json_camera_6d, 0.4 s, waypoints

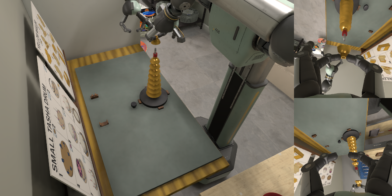R -66 -334 1013, 9 96 28, 99 -12 10, 24, tips 0 -22 129, 23 102 129, 0 20 130, -23 102 129. L 38 -243 800, -30 25 92, -81 45 -38, 12, tips 0 17 129, 23 -79 144, 0 -12 131, -23 -80 144. Base. Camera 1680, 0 -67 -74
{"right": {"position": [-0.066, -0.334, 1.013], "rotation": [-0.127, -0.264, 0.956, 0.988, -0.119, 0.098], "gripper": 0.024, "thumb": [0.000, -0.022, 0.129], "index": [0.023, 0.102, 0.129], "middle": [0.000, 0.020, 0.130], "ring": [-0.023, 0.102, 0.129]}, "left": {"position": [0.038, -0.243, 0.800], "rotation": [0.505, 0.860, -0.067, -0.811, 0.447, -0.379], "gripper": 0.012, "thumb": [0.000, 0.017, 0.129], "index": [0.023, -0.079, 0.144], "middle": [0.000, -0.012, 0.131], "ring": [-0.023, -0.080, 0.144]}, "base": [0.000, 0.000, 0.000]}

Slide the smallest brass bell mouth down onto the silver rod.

{"right": {"position": [-0.066, -0.334, 1.013], "rotation": [-0.127, -0.264, 0.956, 0.988, -0.119, 0.098], "gripper": 0.025, "thumb": [0.000, -0.022, 0.129], "index": [0.023, 0.103, 0.129], "middle": [0.000, 0.020, 0.130], "ring": [-0.023, 0.102, 0.129]}, "left": {"position": [0.038, -0.232, 0.812], "rotation": [0.500, 0.864, -0.053, -0.811, 0.446, -0.379], "gripper": 0.000, "thumb": [0.000, 0.013, 0.127], "index": [0.023, -0.079, 0.144], "middle": [0.000, -0.006, 0.128], "ring": [-0.023, -0.080, 0.144]}, "base": [0.000, 0.000, 0.000]}
